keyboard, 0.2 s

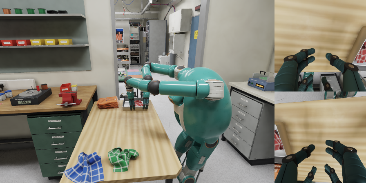R 51 533 1191, -12 99 6, 10 7 -99, 28, tips 0 -23 145, 12 22 147, -12 22 147. L -49 536 1185, 10 99 8, -11 -7 99, 28, tips 0 23 146, 12 -22 147, -12 -22 147. Base. Camera 668, -1 32 95, 100 2 0

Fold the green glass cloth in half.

R> x1 B -1 14 0.2
